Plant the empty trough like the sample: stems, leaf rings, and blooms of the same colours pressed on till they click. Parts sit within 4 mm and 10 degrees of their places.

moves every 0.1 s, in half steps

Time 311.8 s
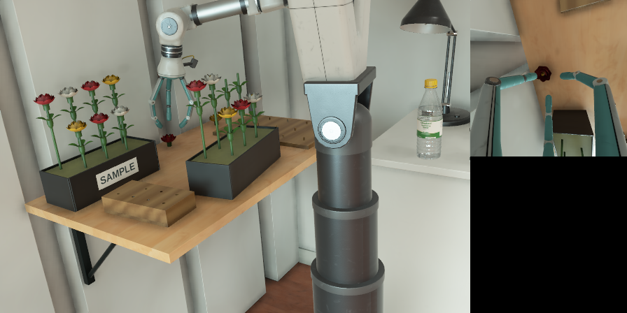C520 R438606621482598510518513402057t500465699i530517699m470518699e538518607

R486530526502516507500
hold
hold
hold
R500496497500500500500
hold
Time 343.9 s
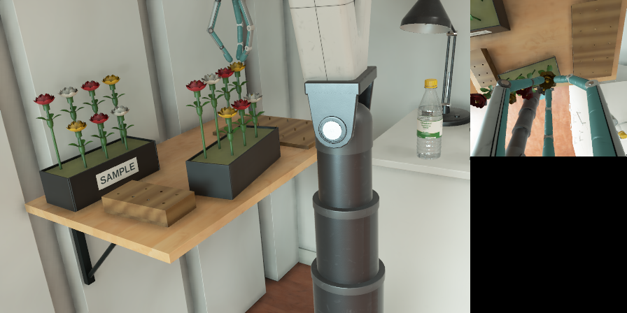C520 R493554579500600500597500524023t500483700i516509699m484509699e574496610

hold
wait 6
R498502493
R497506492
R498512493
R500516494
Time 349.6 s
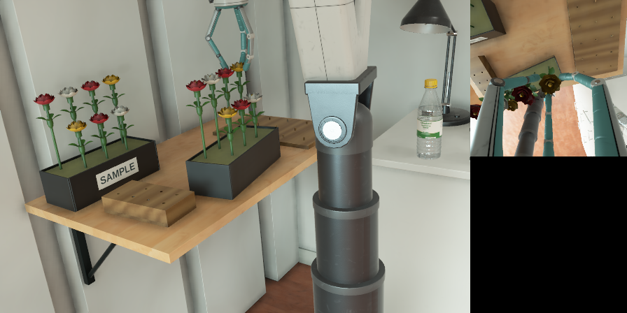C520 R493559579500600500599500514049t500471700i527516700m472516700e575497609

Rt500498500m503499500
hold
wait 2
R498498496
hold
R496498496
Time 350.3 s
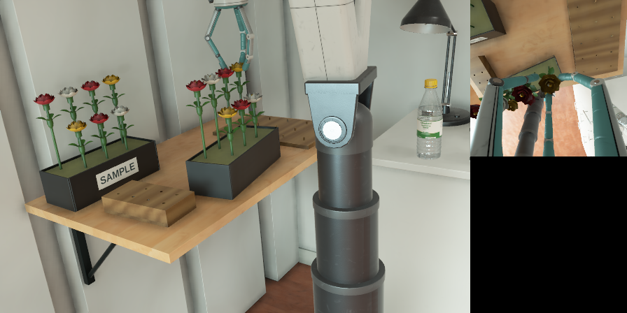C520 R492559579500600500599500514047t500470700i526515700m474515700e575497609

hold
hold
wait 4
Rt500498500i502501500m498501500
Rt500495500i504502500m496502500
Rt500496500
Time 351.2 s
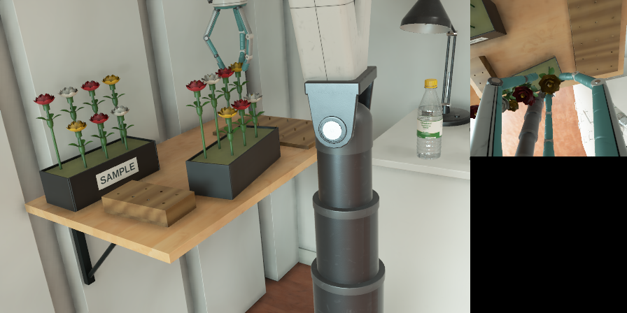C520 R492560579500600500599500514053t500467700i529516700m472516700e574497610

hold
hold
hold
hold
R501484496
R501470496
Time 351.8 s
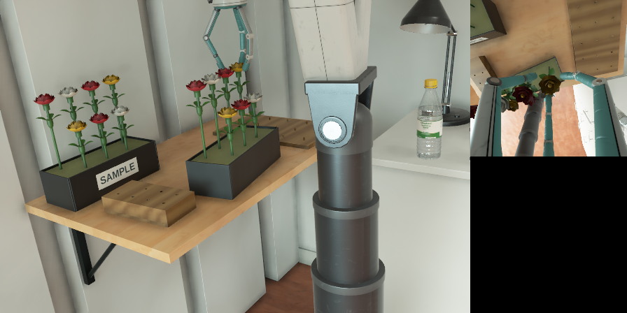C520 R492559579500600500599500514056t500466700i530517700m471517700e574497610

R500448497500504500500
R499430499500512500500
R496418504500526500500
R493410510500538500500t500498500i502501500m498501500
R492410517500548500500t500492500i507504500m493504500
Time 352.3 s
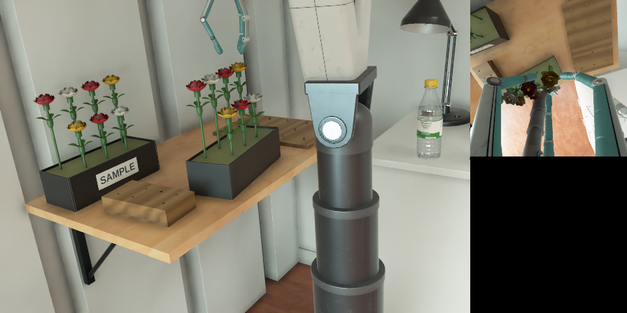C520 R491547580500600500600500504056t500465700i530517700m470517700e572495610

R489412523501552499500t500490500i509505500m491505500
R486416529501554499500e482480505
R484422531501552499500
R485444527500542500500
R490466519500530500500
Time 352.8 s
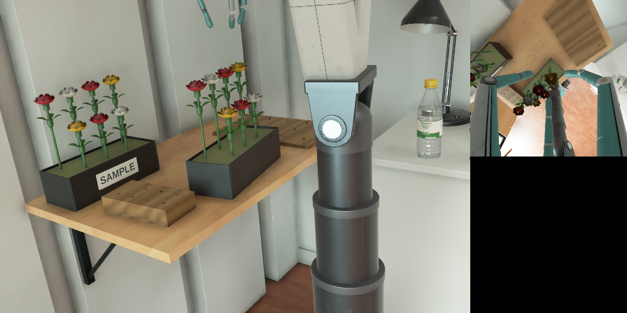C520 R489532586500600500595500470076t500456700i539522700m462522700e566492611

R496486510
hold
hold
hold
hold
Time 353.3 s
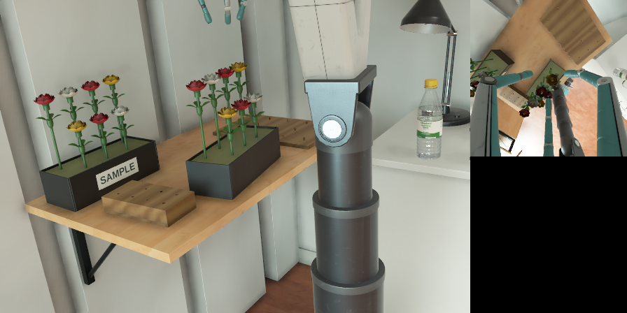C520 R488530588500600500593500463076t500456700i539522700m462522700e566492611

hold
hold
hold
R500496497
hold
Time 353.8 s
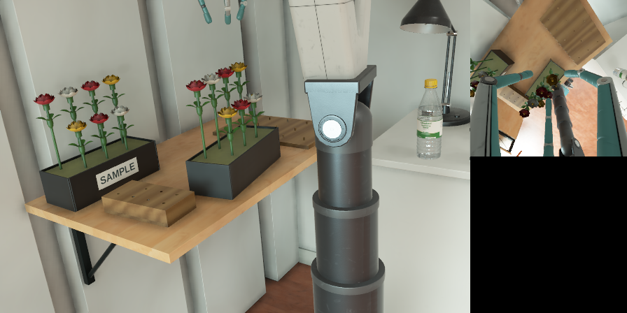C520 R488530588500600500593500463076t500456700i539522700m462522700e566492611

hold
hold
R501498496
done
